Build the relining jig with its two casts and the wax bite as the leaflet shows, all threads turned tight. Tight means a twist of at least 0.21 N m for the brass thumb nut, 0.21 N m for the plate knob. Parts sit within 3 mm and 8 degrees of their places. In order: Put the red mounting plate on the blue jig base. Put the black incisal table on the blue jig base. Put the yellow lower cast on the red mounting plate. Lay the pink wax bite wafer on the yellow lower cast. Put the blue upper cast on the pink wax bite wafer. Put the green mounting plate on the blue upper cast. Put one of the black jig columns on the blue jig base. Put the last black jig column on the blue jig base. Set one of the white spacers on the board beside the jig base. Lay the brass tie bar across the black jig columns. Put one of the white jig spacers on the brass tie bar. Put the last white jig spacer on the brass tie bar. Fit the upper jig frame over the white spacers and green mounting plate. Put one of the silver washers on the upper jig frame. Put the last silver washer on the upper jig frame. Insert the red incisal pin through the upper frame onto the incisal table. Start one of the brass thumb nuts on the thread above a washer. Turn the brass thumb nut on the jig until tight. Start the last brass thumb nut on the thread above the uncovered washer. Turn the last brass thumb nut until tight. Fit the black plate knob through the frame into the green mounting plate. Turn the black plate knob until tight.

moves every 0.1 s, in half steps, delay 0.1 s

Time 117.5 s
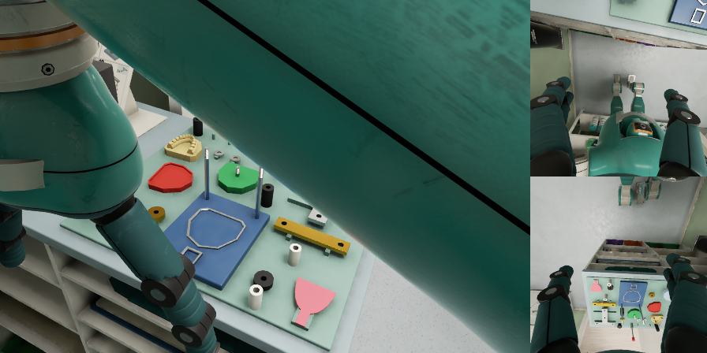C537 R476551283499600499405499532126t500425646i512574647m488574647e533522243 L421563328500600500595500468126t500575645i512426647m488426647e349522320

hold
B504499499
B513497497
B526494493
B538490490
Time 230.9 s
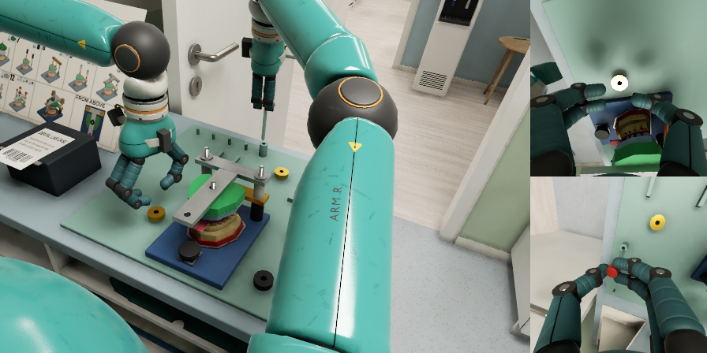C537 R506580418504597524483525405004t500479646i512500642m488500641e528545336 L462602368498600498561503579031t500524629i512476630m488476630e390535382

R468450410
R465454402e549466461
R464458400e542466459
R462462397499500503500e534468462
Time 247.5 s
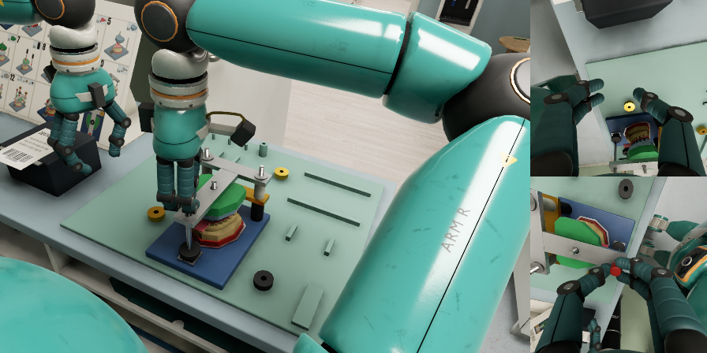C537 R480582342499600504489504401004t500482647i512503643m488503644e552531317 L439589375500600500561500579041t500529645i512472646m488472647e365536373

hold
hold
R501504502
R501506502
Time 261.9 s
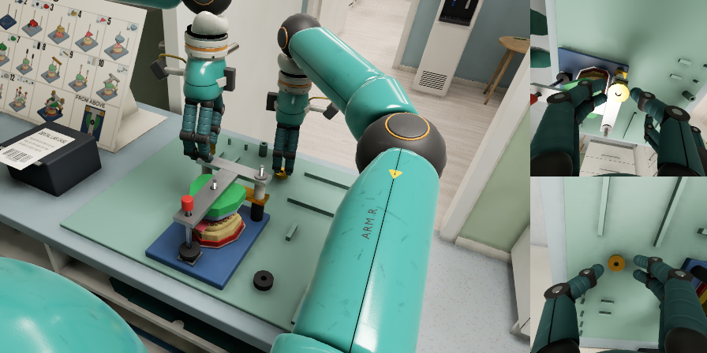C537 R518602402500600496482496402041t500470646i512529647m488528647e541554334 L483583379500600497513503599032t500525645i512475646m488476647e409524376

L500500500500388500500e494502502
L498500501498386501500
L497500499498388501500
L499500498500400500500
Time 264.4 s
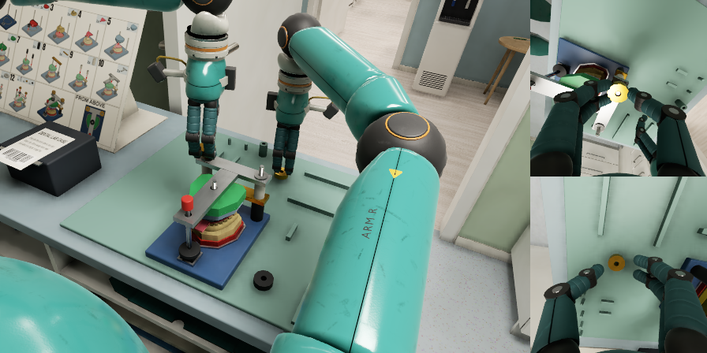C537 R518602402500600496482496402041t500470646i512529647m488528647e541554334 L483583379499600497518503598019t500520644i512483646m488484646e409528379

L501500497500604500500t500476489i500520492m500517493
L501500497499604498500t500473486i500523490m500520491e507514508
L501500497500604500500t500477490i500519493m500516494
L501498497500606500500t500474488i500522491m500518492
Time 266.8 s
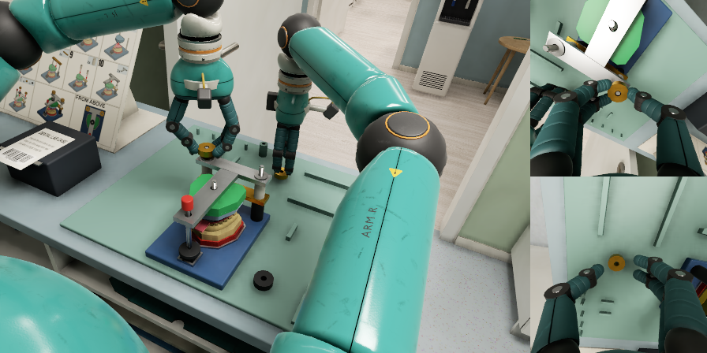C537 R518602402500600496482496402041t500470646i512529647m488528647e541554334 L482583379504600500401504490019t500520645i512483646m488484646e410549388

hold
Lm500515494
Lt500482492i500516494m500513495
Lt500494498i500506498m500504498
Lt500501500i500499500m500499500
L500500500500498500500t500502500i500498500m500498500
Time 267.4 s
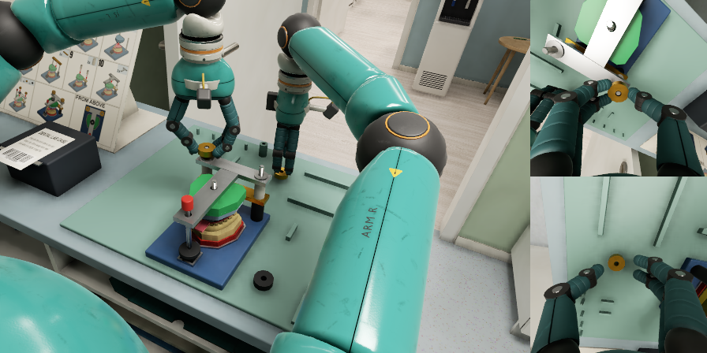C537 R518602402500600496482496402041t500470646i512529647m488528647e541554334 L483583379503600501400503491021t500521645i512482646m488484646e411549388

L500500500500494500500t500502500i500497500m500497500
L500500500500486500500t500503500i500497500m500497500
L500500500500472500500i500497500m500497500
L499500498500440500500e496484495
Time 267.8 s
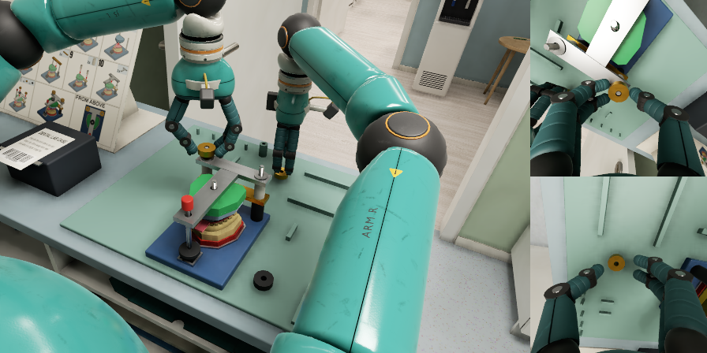C537 R518602402500600496482496402041t500470646i512529647m488528647e541554334 L483583379503600501402503483028t500524645i512479646m488480646e411548388

L499500498500412500500t500499500i500497500m500497500
L500500500500398500500t500500501m500497500
L500500500500394500500e499478492
L500500500500392500500t500501500
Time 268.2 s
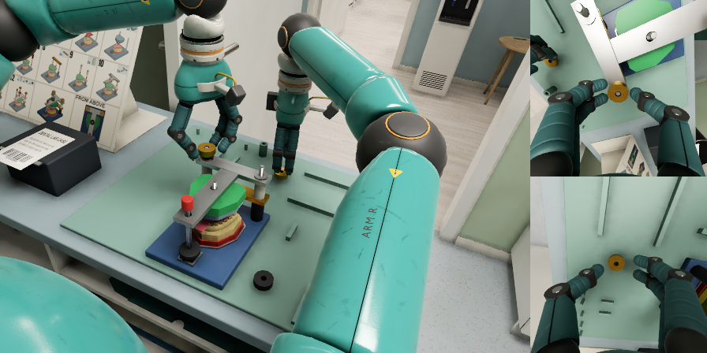C537 R518602402500600496482496402041t500470646i512529647m488528647e541554334 L483583379502600503431503427031t500525645i512476646m488477646e410545387

L501498497500394500500m500499500
L502500499500394500500
L502502499500394500500e503478490
L500500500500394500500
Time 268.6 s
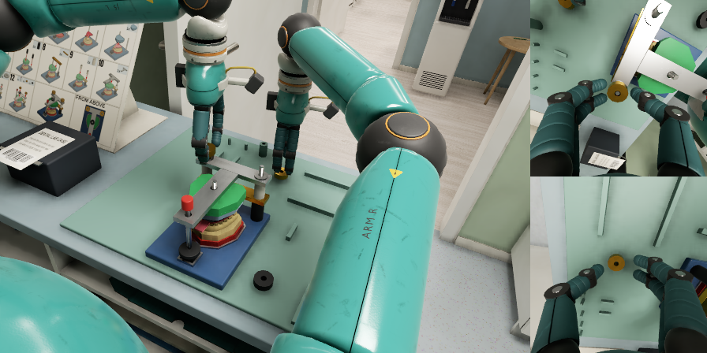C537 R518602402500600496482496402041t500470646i512529647m488528647e541554334 L483583379500600503503503400033t500525645i512476646m488476646e411541385

L501498502500392500500
L501500502500394500500
L502500499500394500500e500478489
L500500500500394500500
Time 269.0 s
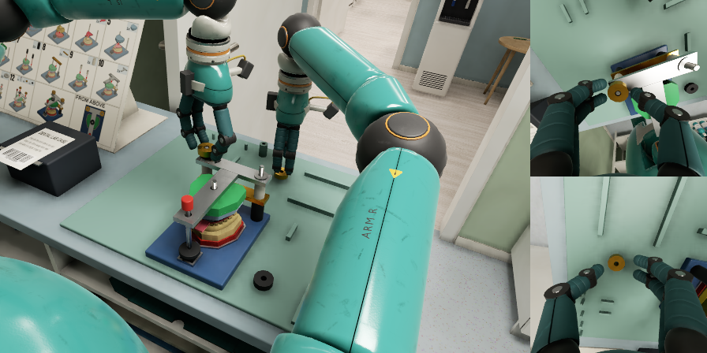C537 R518602402500600496482496402041t500470646i512529647m488528647e541554334 L483583379497600502573503432033t500525645i512476646m488476646e411537384

L500500500500394500500
L501500502500396500500
L501500502500394500500e497478488
L500500500500394500500
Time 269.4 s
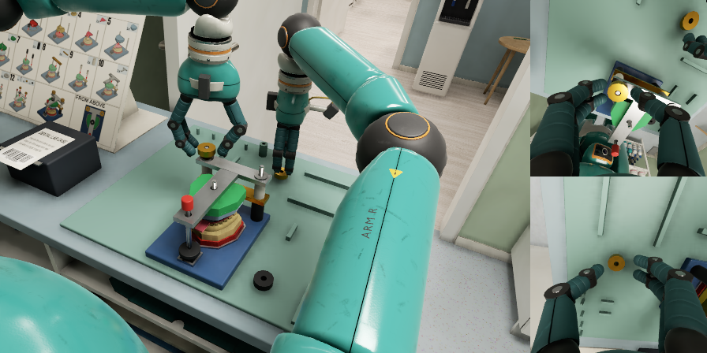C537 R518602402500600496482496402041t500470646i512529647m488528647e541554334 L483583379497600500600503503033t500525645i512476646m488476646e411533382

L500500500500394500500
L498500501500394500500
L499500503500394500500
L498500501500394500500e494476485
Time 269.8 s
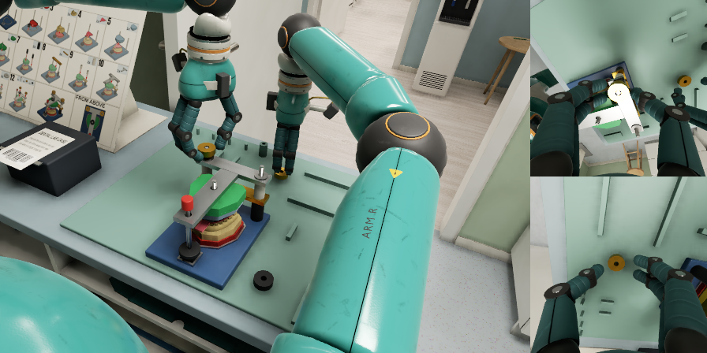C537 R518602402500600496482496402041t500470646i512529647m488528647e541554334 L483583379498600498569503573033t500525645i512476646m488476646e410529379

L500500500500394500500
L500498500500394500500
L498500501500394500500
L498500501500394500500e494488491
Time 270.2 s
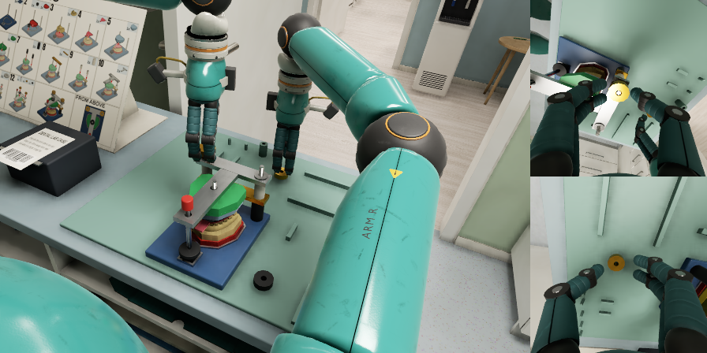C537 R518602402500600496482496402041t500470646i512529647m488528647e541554334 L483583379500600497497503600033t500525645i512476646m488476646e408524376

L499500498500394500500
L497500499498394501500e496500500
L500498500500396500500
L500502500500404500500
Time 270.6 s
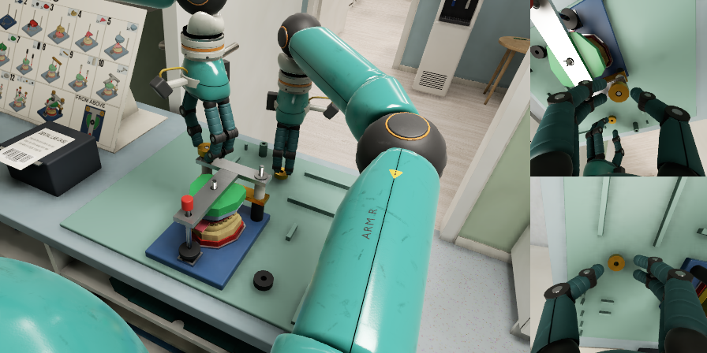C537 R518602402500600496482496402041t500470646i512529647m488528647e541554334 L482583379502600498427503569033t500525645i512476646m488476646e407522375

L499500498500420500500
L499500498500452500500
hold
hold
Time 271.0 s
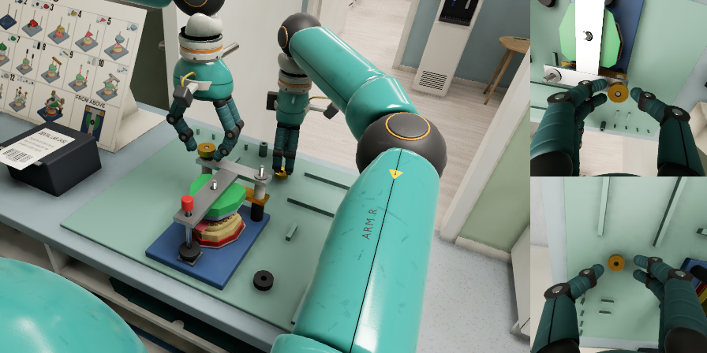C537 R518602402500600496482496402041t500470646i512529647m488528647e541554334 L482583379503600500404503528033t500525645i512476646m488476646e407520373

hold
Lt500496500i500505500m500504500
L501500502500502500500
L501500502500504500500t500496500i500505500m500504500
L500500500500506500500t500496500i500505500m500504500
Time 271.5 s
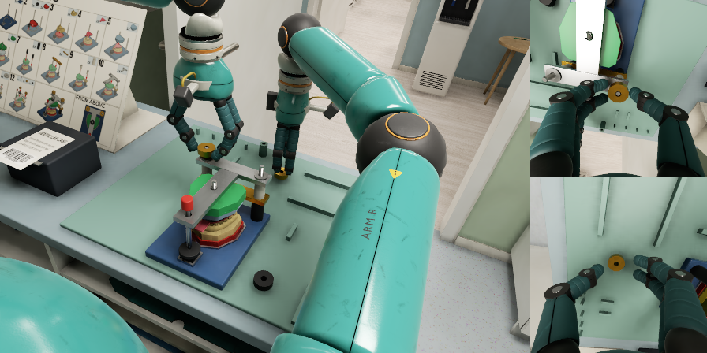C537 R518602402500600496482496402041t500470646i512529647m488528647e541554334 L482583379503600500404503528027t500523645i512479646m488478646e407520373

L500500500500512500500t500501500i500505500m500504500
L500500500500524500500t500501500m500501500
L500500500500556500500t500487495i500508497m500508497
L501500502500588500500t500473488i500517492m500517493
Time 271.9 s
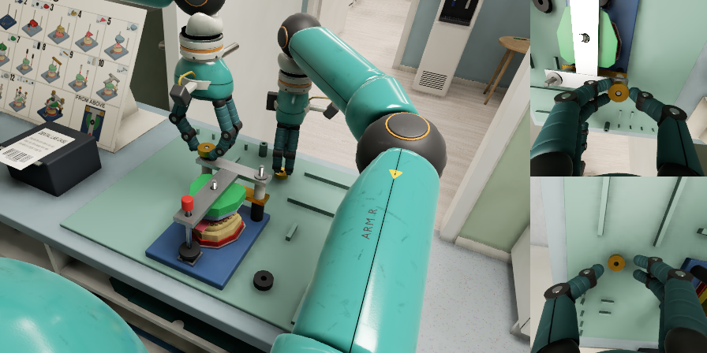C537 R518602402500600496482496402041t500470646i512529647m488528647e541554334 L483583379503600499407503538024t500523646i512483647m488481647e407520373

L501500502500604500500t500472487i500518491m500519492
L503500501500606500500t500475489i500517493m500518493
L504500500500606500500t500473486i500520491m500521491
L504498500500606500500t500476489i500517493m500518493e509518511
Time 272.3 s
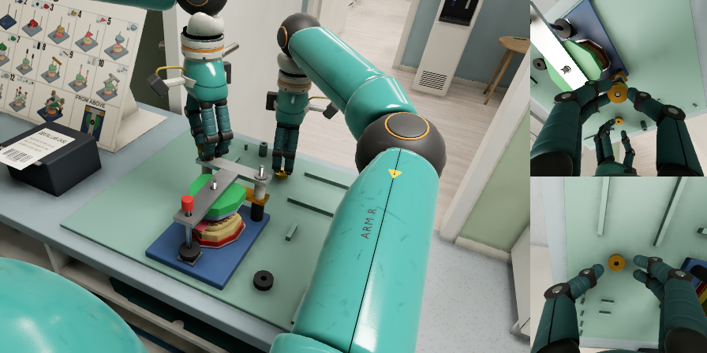C537 R518602402500600496482496402041t500470646i512529647m488528647e541554334 L482583379501600497454503589019t500519645i512484646m488482646e407526378

L504498498500606500500t500473486i500520491m500521491
L504500498500608500500t500470484i500522490m500523490
L504500498500606500500t500469483i500523489m500524489
L503498497499606498500e507514508
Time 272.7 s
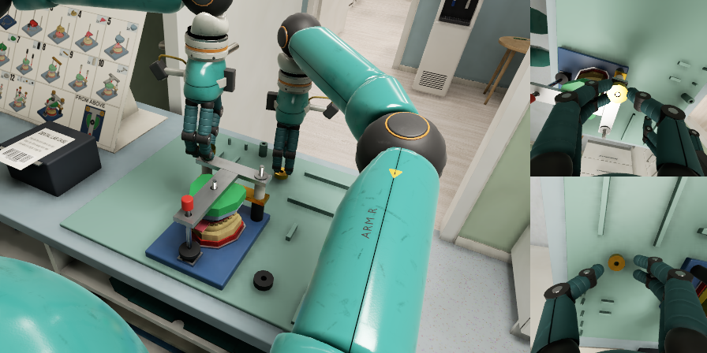C537 R518602402500600496482496402041t500470646i512529647m488528647e541554334 L482584380499600497530503595019t500519644i512484646m488482646e409531380

L503498497499606498500m500525489
L503498497500608500500
L502498495500608500500
L500498496500606500500
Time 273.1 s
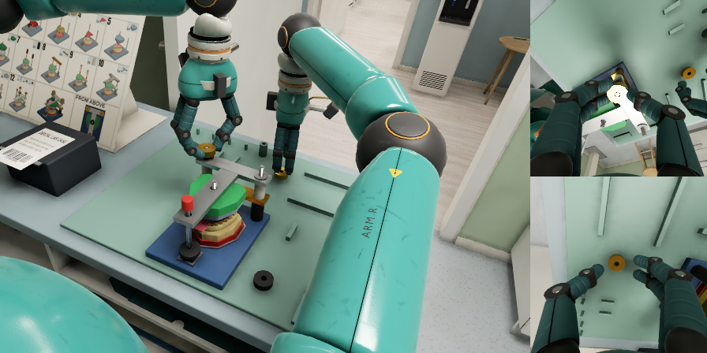C537 R518602402500600496482496402041t500470646i512529647m488528647e541554334 L483584380497600498589503546018t500519644i512484646m488482646e411535382

L500498496502606499500e502512506
L500498496499608498500
L498498496500606500500t500472485i500521490m500523490
L498498496500606500500t500471485i500522490m500524490
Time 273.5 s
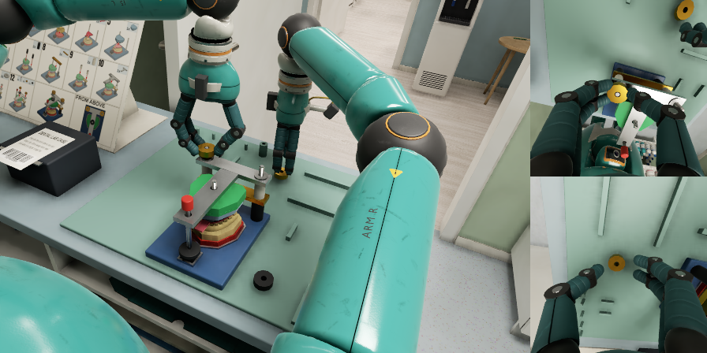C537 R518602402500600496482496402041t500470646i512529647m488528647e541554334 L483584379497600501595503469018t500519644i512484646m488482646e412538384

L498498496500606500500t500470484i500523489m500525489e498512505
L497500497500606500500
L497498499499606498500
L497498499500608500500e493506503
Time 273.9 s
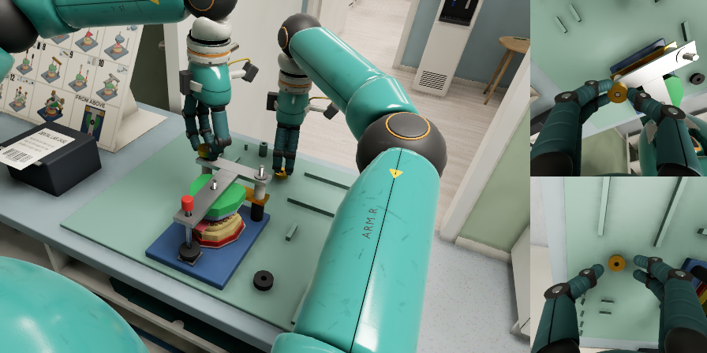C537 R518602402500600496482496402041t500470646i512529647m488528647e541554334 L483584379498600503546503411018t500519644i512484646m488482646e412542386

L496498500500606500500e493494499
L496498502500606500500t500473486i500521491m500522490
L496498502500606500500t500470484i500523490m500525489
L498498501500606500500e495510504
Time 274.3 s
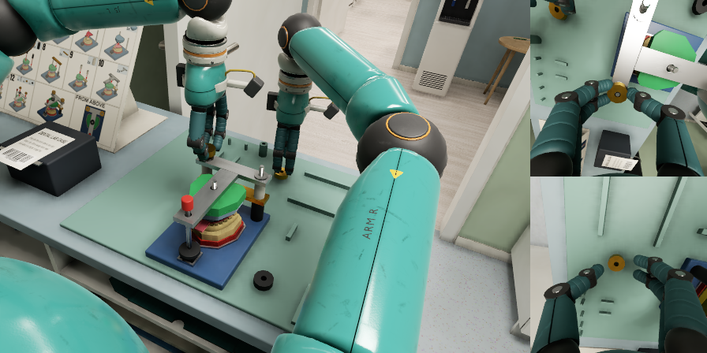C537 R518602402500600496482496402041t500470646i512529647m488528647e541554334 L483584379501600503469503405019t500519644i512484646m488482646e411543386

L499498503500606500500i500523489e493494499
L499498503500604500500
L499498503500596500500e497508503
L499498503500580500500
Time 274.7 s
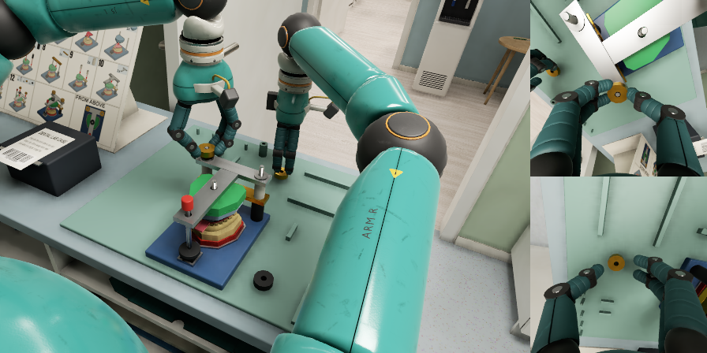C537 R518602402500600496482496402041t500470646i512529647m488528647e541554334 L483584379502600502411503454018t500519644i512484646m488482646e410545387

L501498502500548500500
L501498502
hold
hold
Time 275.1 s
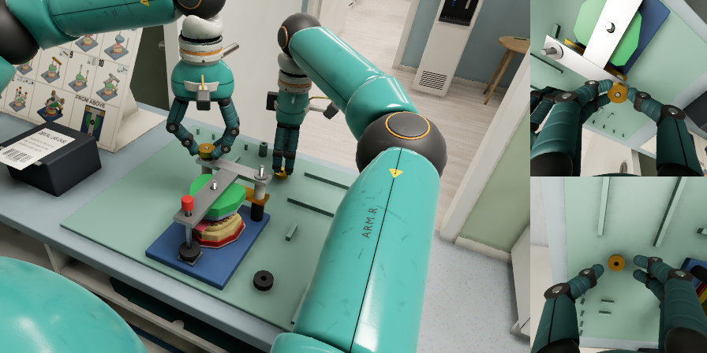C537 R518602402500600496482496402041t500470646i512529647m488528647e541554334 L482584379503600501400503491018t500519644i512484646m488482646e410546388

Lt500484493i500512495m500513495
Lt500499500i500501500m500501500
L501498502500496500500t500501500i500499500m500499500
L501500502500494500500t500502500i500498500m500497500
L501500502500486500500t500503500i500497500m500497500
L500500500500472500500i500497500m500497500
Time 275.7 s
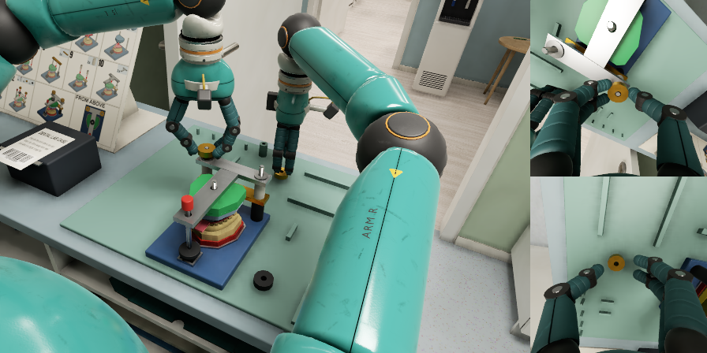C537 R518602402500600496482496402041t500470646i512529647m488528647e541554334 L482584379503600501401503489024t500522645i512482646m488480646e410546388

L500500500500440500500
L499500498500412500500i500496500e495482493
L499500498500398500500t500501500m500499500
L501500497500396500500i500497500m500499500
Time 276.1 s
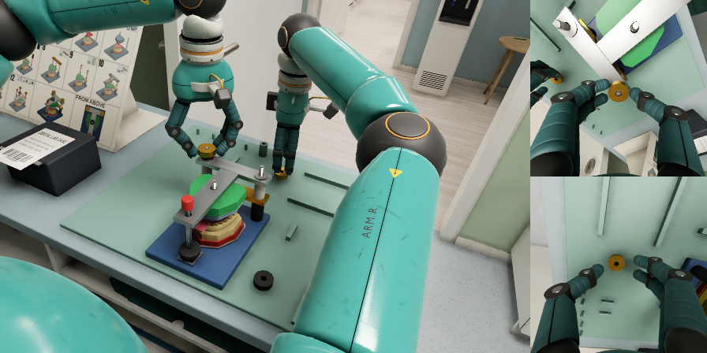C537 R518602402500600496482496402041t500470646i512529647m488528647e541554334 L482584379502600502414503450029t500524645i512479646m488477646e410544387

L502500499500394500500t500501500m500499500e501478491
L502500499500394500500
L500498500499394498500i500499500
L500500500500394500500e501480491
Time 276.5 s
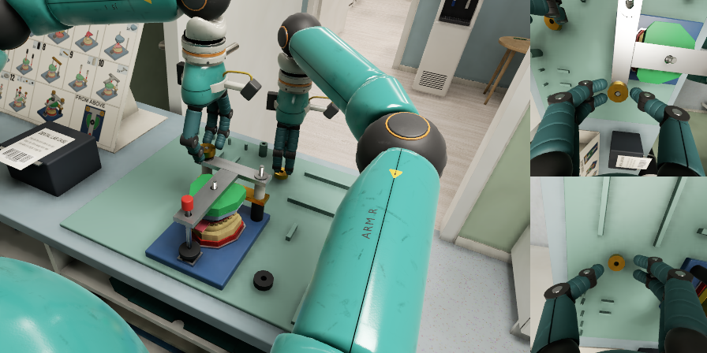C537 R518602402500600496482496402041t500470646i512529647m488528647e541554334 L483583379501600503474503404032t500525645i512476646m488476646e410540385

L501500502500394500500t500501500
L502500499500394500500
L502502499500394500500m500499500e503482490
L500500500500394500500
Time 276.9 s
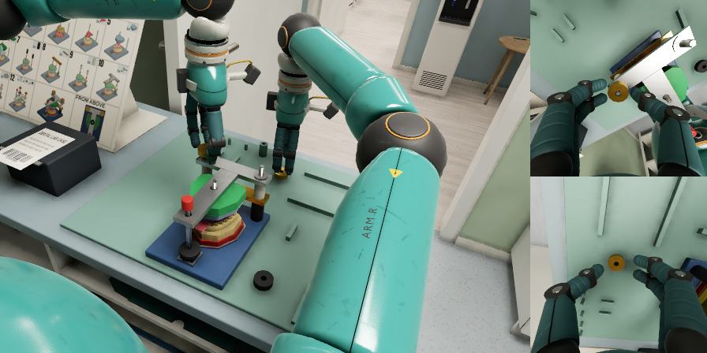C537 R518602402500600496482496402041t500470646i512529647m488528647e541554334 L483583379499600503549503413033t500526645i512476646m488476646e410536383

L501498502500394500500
L501500502500394500500e500480489
L501500502500394500500
L500500500500394500500
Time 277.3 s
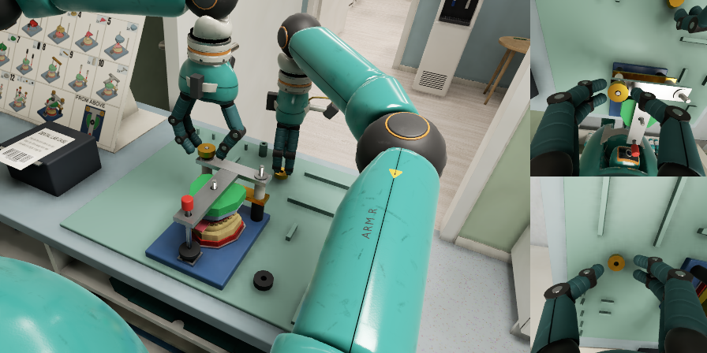C537 R518602402500600496482496402041t500470646i512529647m488528647e541554334 L483584379497600501596503474033t500526645i512476646m488475646e411532381

L500500500500394500500e497480488
L500500500500394500500
L499500503500396500500
L499500503500394500500e494478485
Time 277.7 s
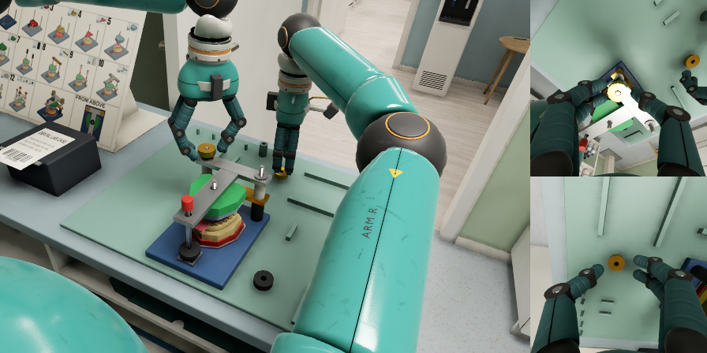C537 R518602402500600496482496402041t500470646i512529647m488528647e541554334 L483584379497600499587503549033t500526645i512476646m488475646e410528379

L498500501500394500500
L500498500500394500500
L500500500500394500500
L500500500500396500500e494492496
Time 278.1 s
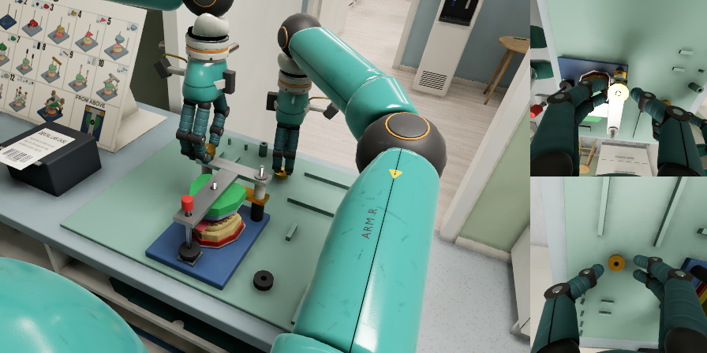C537 R518602402500600496482496402041t500470646i512529647m488528647e541554334 L483584379499600497527503596033t500526645i512476646m488475646e409523376

L497500499500396500500e493502503
L498500501500394500500
L498502501500394500500e494504502
L499498498500396500500
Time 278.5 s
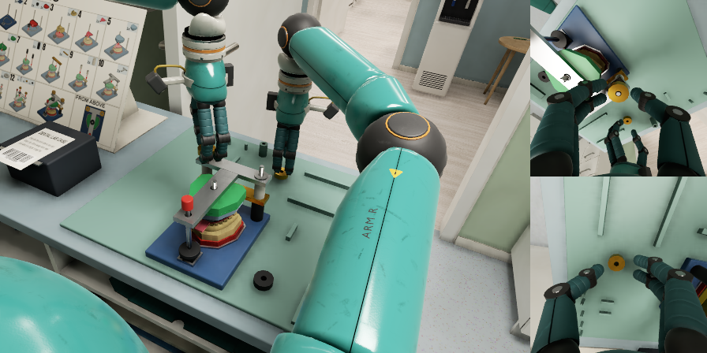C537 R518602402500600496482496402041t500470646i512529647m488528647e541554334 L482584379501600498451503587033t500526645i512476646m488475646e407522375

L499500498498406501500
L501498497500420500500
L500502500500452500500
hold
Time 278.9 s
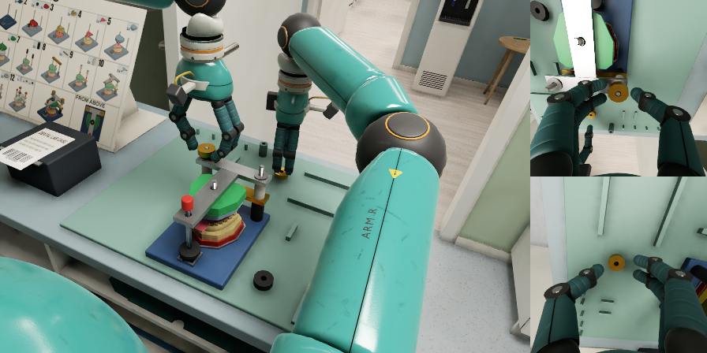C537 R518602402500600496482496402041t500470646i512529647m488528647e541554334 L482583379503600499407503536033t500526645i512476646m488475646e407520373

hold
L500500500500500500500
hold
hold
L500500500500502500500t500497500i500504500m500503500
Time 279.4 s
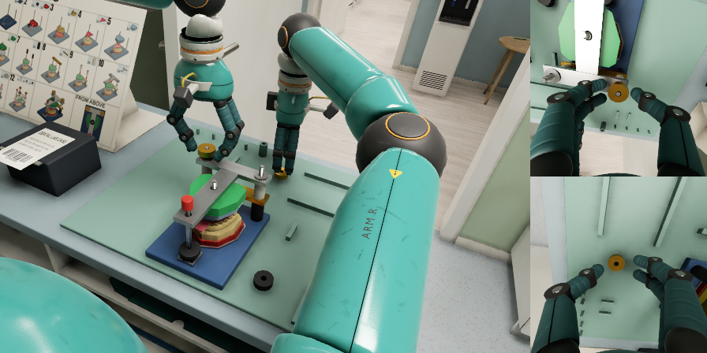C537 R518602402500600496482496402041t500470646i512529647m488528647e541554334 L482584379503600499404503529033t500526645i512476646m488475646e407520373

L500500500500504500500t500493500i500506500m500507500
Lt500492498i500506499m500506499
L500500500500504500500t500498500i500502500m500502500
L500500500500512500500t500502500i500504500m500504500
